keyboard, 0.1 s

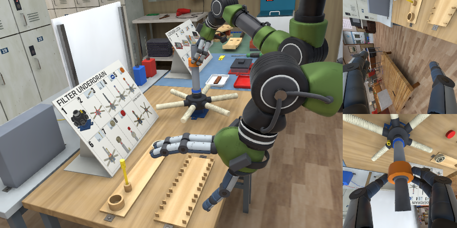R 64 342 1147, -47 88 -5, 8 -1 -100, 45, tips 0 -31 145, 12 32 146, -12 31 147. L -8 344 418, -81 56 17, 55 83 -12, 126, tips 0 75 145, 12 -74 147, -12 -74 147. Base. Camera 590, -4 45 89, 100 10 0

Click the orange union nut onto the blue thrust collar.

R> f7 x15
